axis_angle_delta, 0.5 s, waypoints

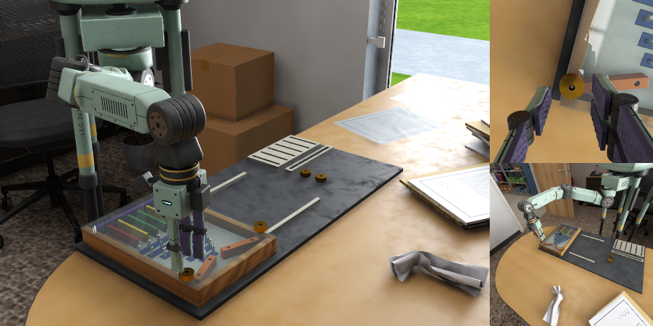R 871 66 106, 0 0 -100, -79 61 0, 38. Base. Camera 1732 -3 668, -89 18 -42, 21 98 -1

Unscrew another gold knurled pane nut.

position: 0.0 0.1 -2.9; rotation: 0.01 -0.02 -1.00 2.5
base: 0.0 0.0 0.0
